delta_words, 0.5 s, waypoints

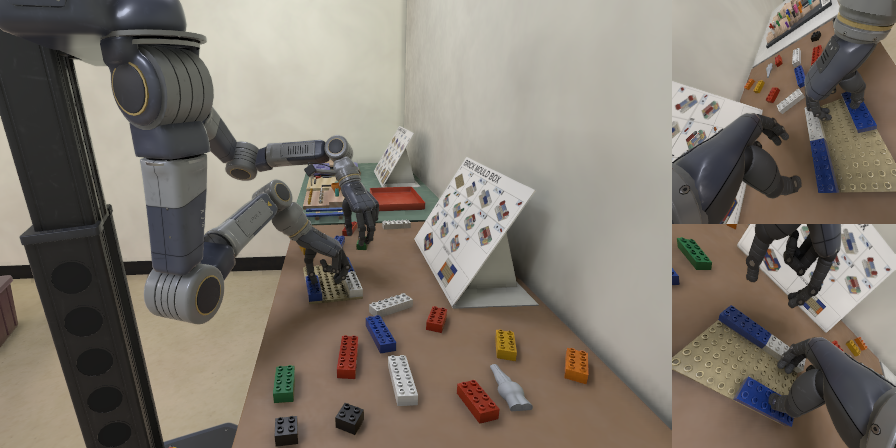R -39 424 852, -2 100 0, 99 2 14, 40, tips 15 19 125, 24 74 125, 7 74 126, -10 41 66, -22 39 60. L 42 359 960, -1 100 1, -47 -1 88, 58, tips 15 -10 125, 24 -84 125, 6 -83 125, -10 -41 66, -22 -40 59. Base. Camera 465, -1 32 95, 100 3 0

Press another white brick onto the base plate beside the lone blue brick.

R up 6 away 1 tipaway 1 ccw 1 tipright 1 open 1t500500499i499501500m500501500r500500499l500500500 L left 1 up 1 tipaway 0 open 1t500500500i500500500m500500500r500500500l500500500 B500500500
